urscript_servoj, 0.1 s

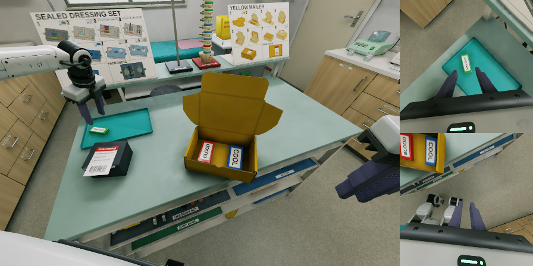R joints 133 62 -112 129 -65 91 -117, 326 -249 212, 0 0 -100, 0 -100 0, 22. L joints 110 57 -122 71 -93 82 -81, 523 546 104, 1 31 -95, 100 -5 0, 57. Torso joints 326. Base. Camera 149 17 496, 68 15 -72, 21 -98 0
servoj([2.3290, 1.0883, -1.9620, 2.2457, -1.1320, 1.5945, -2.0484]) # right
rq_move(212) # right
servoj([1.9124, 1.0022, -2.1284, 1.2352, -1.6230, 1.4276, -1.4089]) # left
rq_move(142) # left
set_torso([0.326])
set_base([0.000, 0.000, 0.0000])

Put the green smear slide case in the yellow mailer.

servoj([1.8708, 0.9880, -2.1285, 1.1804, -1.6145, 1.4027, -1.3971]) # left
rq_move(143) # left
